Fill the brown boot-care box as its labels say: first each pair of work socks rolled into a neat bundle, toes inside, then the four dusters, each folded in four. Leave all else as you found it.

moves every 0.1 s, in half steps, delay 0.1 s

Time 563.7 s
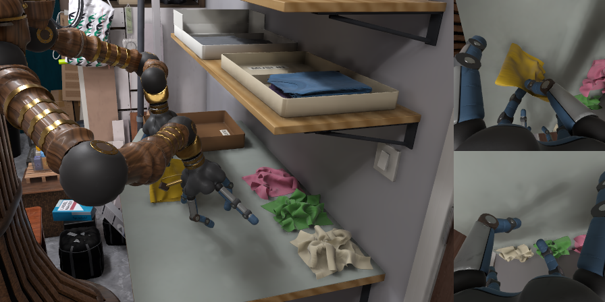C524 R499664512537593508562469572055t500463679i646500657m500537679r355500659e445579408 L456654579515599503535492593000t500499675i616500677m500479675r384500677e423595678

L517500525505520497500
L525504536503518496500
L534506546503518496500
L537510550502518498500
L535514548498512502500
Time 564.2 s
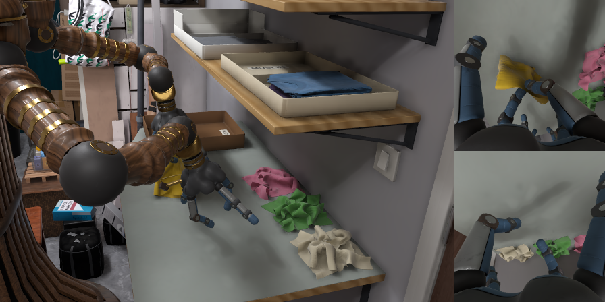C524 R499664512537593508562469572055t500463679i646500657m500537679r355500659e445579408 L464655588518598504552487584000t500499675i616500677m499479675r384500677e420589683

L534518546495504505500
L534524546493502509500
L534528545490502511500
L534530546490502511500e478506515
L535530548491500509500e480506511
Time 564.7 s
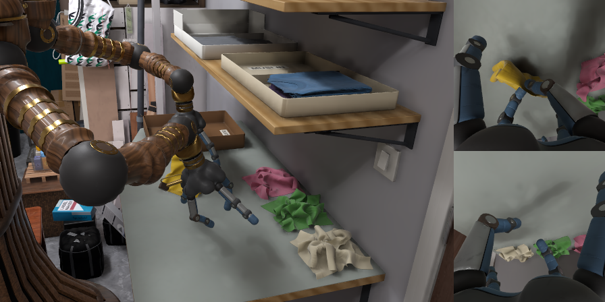C524 R499664512537593508562469572055t500463679i646500657m500537679r355500659e445579408 L474661600510599497557497582000t500499675i616500677m499479675r384500677e412589690

L535530548489494508500e481514507
L535530550488490510500
L535526550488490512500
L535522552488490510500
L533518551491488509500
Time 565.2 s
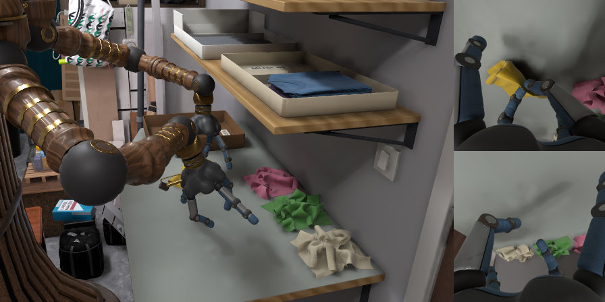C524 R499664512537593508562470572055t500463679i646500657m500537679r355500659e445579408 L484670614499599486551513585000t500498675i616500677m500479675r384500677e407593693

L530512553493484507500
L530506553495482503500
L528506553495480503500
L525504552495480503500e495500503
L523502552496480501500e495500503
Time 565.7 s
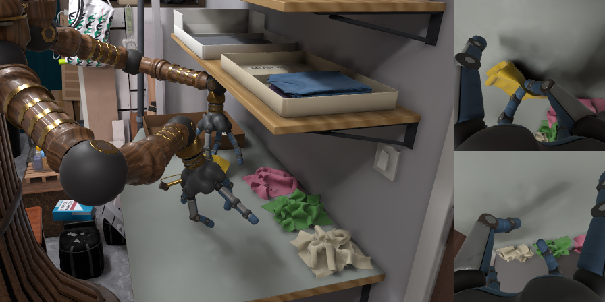C524 R499664512537593508562470572055t500463679i646500657m500537679r355500659e445579408 L492673627496598479537521590000t500498675i616500677m500479675r384500677e405595693

L519500551496482501500e495500503
L515500549495482503500
L513498546498480502500
L512498544498480502500
L510496544498480502500
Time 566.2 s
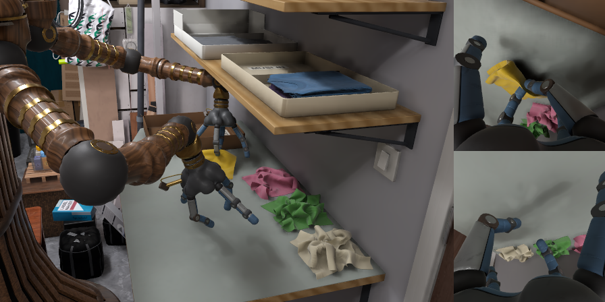C524 R499664512537593508562470572055t500463679i646500657m500537679r355500659e445579408 L498673642497597474517526595000t500498675i616500677m500479675r384500677e402595695

L508496544498482502500
L506494543498482502500
L504494539498484502500e497494504
L503496523498490502500
L499498506
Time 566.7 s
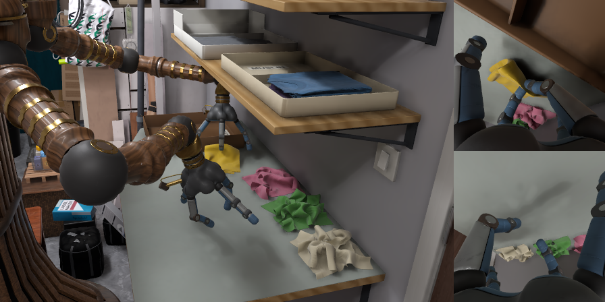C524 R499664512537593508562470572055t500463679i646500657m500537679r355500659e445579408 L501672653500596471501529596000t500498675i616500677m500479675r384500677e399595696

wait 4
L498498498
hold
hold
hold
Li508500495r489500494
Li510500494r488500493
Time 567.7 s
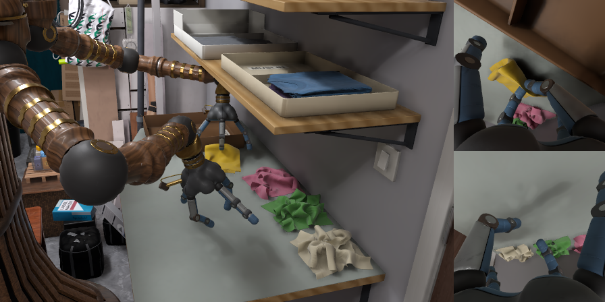C524 R499664512537593508562470572055t500463679i646500657m500537679r355500659e445579408 L501673653500596471500529596000t500498675i616500677m500479675r384500677e399595696

Li510500494r488500493
Li511500493r489500493
Li511500493r489500492
Li510500493r490500492
Li509500493r492500493
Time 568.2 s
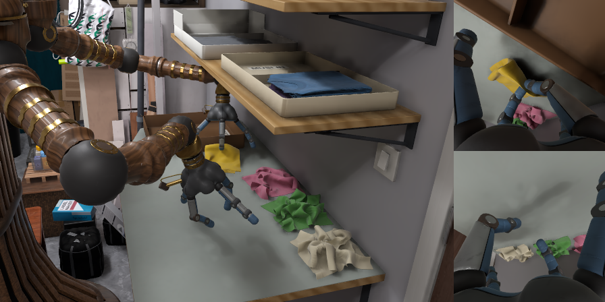C524 R499664512537593508562470572055t500463679i646500657m500537679r355500659e445579408 L501673653500596471500529596000t500498675i630500668m500479675r368500667e399595696

Li507500494r495500496
hold
hold
Le505512493
Le500532484
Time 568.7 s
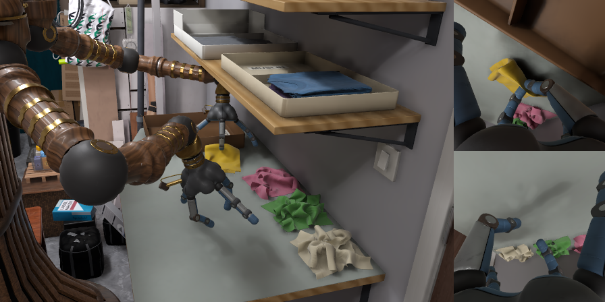C524 R499664512537593508562470572055t500463679i646500657m500537679r355500659e445579408 L501673653500596471500529596000t500498675i640500660m500479675r360500661e399595696

Le499544478
Le502546474
L498498498e502546472
Le502542472
Le504540470
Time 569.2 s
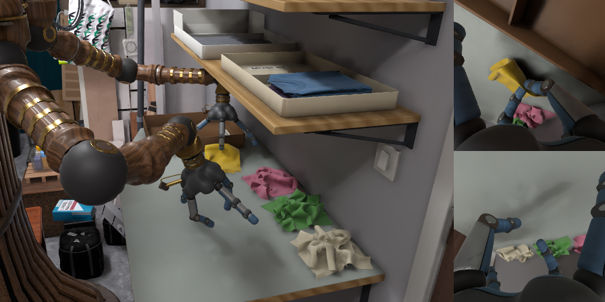C524 R499664512537593508562470572055t500463679i646500657m500537679r355500659e445579408 L501672653500596470500530596000t500498675i640500660m500479675r360500661e398606691

hold
Le506510489
L498498502
hold
hold
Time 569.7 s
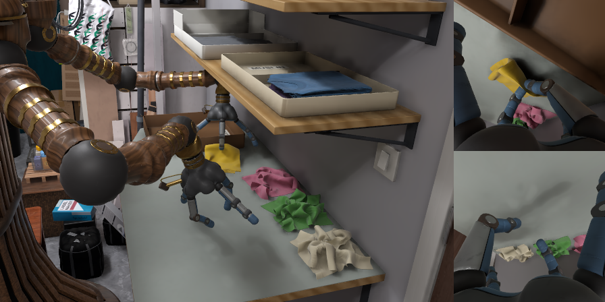C524 R499664512537593508562470572055t500463679i646500657m500537679r355500659e445579408 L501672653500596471500529596000t500498675i640500660m500479675r360500661e397613687

hold
L500488516498494500500
L501476531496486499500
L500474538494484499500
L498476540494486499500
